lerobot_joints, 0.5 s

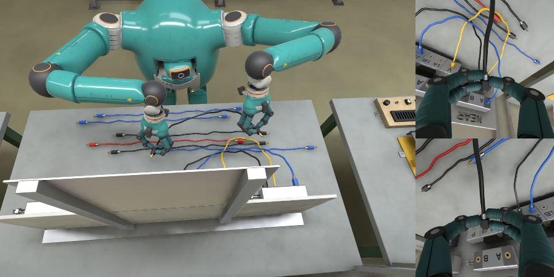R joints 117 50 -76 109 86 -94 17, 490 -77 166, 31 -13 -94, 40 92 1, 8, tips 0 -14 129, 12 9 130, -12 14 131. L joints 116 84 -68 118 96 -97 -2, 467 262 242, 30 12 -95, -45 89 -3, 8, tips 0 15 131, 12 -9 131, -12 -12 133. Torso joints 437. Base. Camera 825 58 931, -43 6 -90, 7 100 3
{"right_j1.pos": 116.9, "right_j2.pos": 50.5, "right_j3.pos": -76.1, "right_j4.pos": 109.2, "right_j5.pos": 86.3, "right_j6.pos": -94.3, "right_j7.pos": 17.3, "right_grip.pos": 7, "right_thumb_x.pos": 0.0, "right_thumb_y.pos": -14.2, "right_thumb_z.pos": 129.5, "right_index_x.pos": 11.5, "right_index_y.pos": 9.2, "right_index_z.pos": 130.1, "right_middle_x.pos": -11.5, "right_middle_y.pos": 13.6, "right_middle_z.pos": 131.2, "left_j1.pos": 115.6, "left_j2.pos": 83.7, "left_j3.pos": -68.5, "left_j4.pos": 118.1, "left_j5.pos": 96.3, "left_j6.pos": -96.7, "left_j7.pos": -2.3, "left_grip.pos": 7, "left_thumb_x.pos": 0.0, "left_thumb_y.pos": 14.7, "left_thumb_z.pos": 130.5, "left_index_x.pos": 11.5, "left_index_y.pos": -8.9, "left_index_z.pos": 130.6, "left_middle_x.pos": -11.5, "left_middle_y.pos": -12.5, "left_middle_z.pos": 132.5, "t1.pos": 437.3, "forward.pos": 0.0, "left.pos": 0.0, "turn_left.pos": 0.0}

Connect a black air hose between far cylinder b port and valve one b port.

{"right_j1.pos": 117.1, "right_j2.pos": 53.1, "right_j3.pos": -73.9, "right_j4.pos": 107.3, "right_j5.pos": 86.6, "right_j6.pos": -92.2, "right_j7.pos": 3.2, "right_grip.pos": 0, "right_thumb_x.pos": 0.0, "right_thumb_y.pos": -0.1, "right_thumb_z.pos": 120.2, "right_index_x.pos": 11.5, "right_index_y.pos": -1.0, "right_index_z.pos": 123.8, "right_middle_x.pos": -11.5, "right_middle_y.pos": -0.2, "right_middle_z.pos": 123.6, "left_j1.pos": 117.5, "left_j2.pos": 64.8, "left_j3.pos": -70.2, "left_j4.pos": 108.8, "left_j5.pos": 92.4, "left_j6.pos": -94.1, "left_j7.pos": -3.4, "left_grip.pos": 0, "left_thumb_x.pos": 0.0, "left_thumb_y.pos": -1.4, "left_thumb_z.pos": 120.2, "left_index_x.pos": 11.5, "left_index_y.pos": 1.3, "left_index_z.pos": 124.2, "left_middle_x.pos": -11.5, "left_middle_y.pos": 3.3, "left_middle_z.pos": 124.0, "t1.pos": 437.7, "forward.pos": -0.2, "left.pos": 0.0, "turn_left.pos": 0.0}
